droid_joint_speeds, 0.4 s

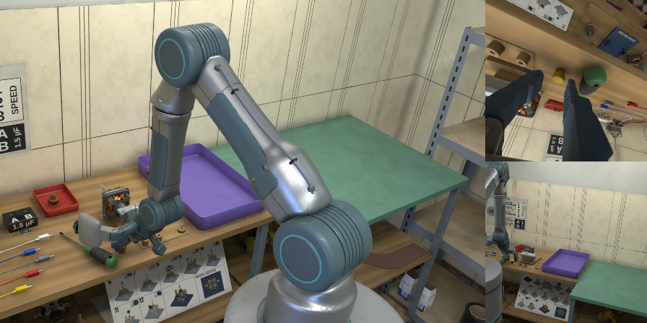R joints 9 52 125 1 -37 0, 586 -93 40, 62 -11 -77, 17 98 0, 40. Torso joints 261. Camera -208 717 930, 44 -76 -48, -82 -55 12

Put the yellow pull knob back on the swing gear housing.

[0.03, 0.09, -0.10, -0.03, 0.01, 0.00, 0.56, 0.000]
